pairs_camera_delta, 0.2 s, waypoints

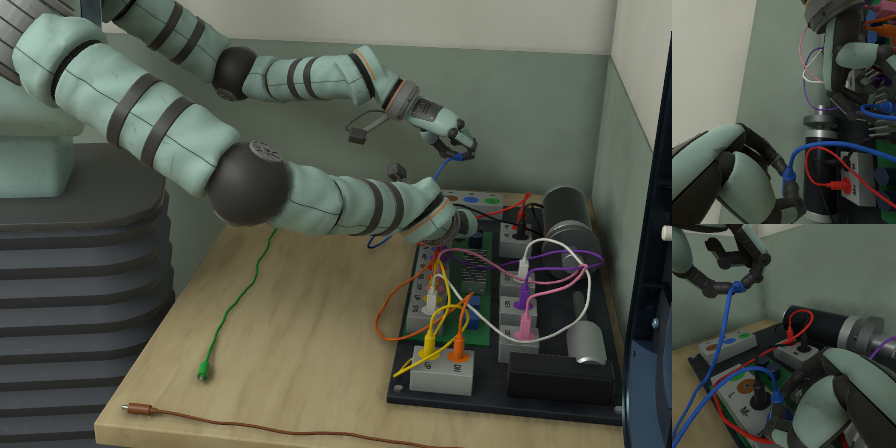R 158 21 1418, -23 33 91, 96 -10 28, 2, tips 15 29 91, 15 49 93, 6 38 53. L 197 -100 1446, 57 63 53, -66 -3 75, 2, tips 15 -27 91, 15 -47 92, 6 -37 53. Base. Camera 1484, 1 -92 -40

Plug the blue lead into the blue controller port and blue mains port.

R: position x=-2 y=+5 z=+2 rotation rx=+0.0 ry=+0.0 rz=+0.1 grip=-1 thumb thumb_x=+5 thumb_y=+27 thumb_z=-22 index index_x=+7 index_y=-28 index_z=-27 middle middle_x=+0 middle_y=-1 middle_z=+1 | L: position x=+1 y=+0 z=+0 rotation rx=-0.1 ry=-0.3 rz=+0.1 grip=-2 thumb thumb_x=+2 thumb_y=-19 thumb_z=-12 index index_x=+5 index_y=+18 index_z=-15 middle middle_x=+0 middle_y=+1 middle_z=+1 | base forward=+0 left=+0 turn_left=+0.1
